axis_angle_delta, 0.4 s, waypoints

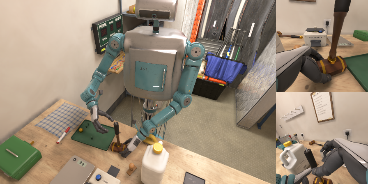R 438 -156 1141, 2 83 -56, 100 0 4, 62, tips 15 8 124, 21 86 125, 4 85 126. L 441 -83 933, 2 -67 -74, -100 -3 0, 50, tips 15 -13 125, 21 -78 125, 5 -78 126. Base. Camera 910 142 1829, -74 -20 -64, -27 96 1

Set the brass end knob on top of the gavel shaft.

right position: 0.0 -0.4 0.2; gripper: 6.8; thumb: 0.0 -0.5 0.1; index: 0.0 0.7 0.1; middle: 0.0 0.4 0.0
left position: 0.0 0.1 -0.2; rotation: 0.99 0.13 -0.01 0.2; gripper: 3.6; thumb: -0.1 -1.6 -0.2; index: 0.1 0.9 -0.2; middle: 0.0 0.5 -0.1
base: 0.0 0.0 0.0
